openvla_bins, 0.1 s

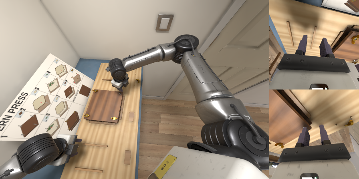R -83 -17 583, 0 47 88, 52 -75 40, 33. L -278 265 415, 0 48 88, 8 -88 47, 40. Base. Camera 604, 0 -48 -88

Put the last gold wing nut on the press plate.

142 118 137 128 132 134 89 128 128 128 128 128 128 109 128 128 128
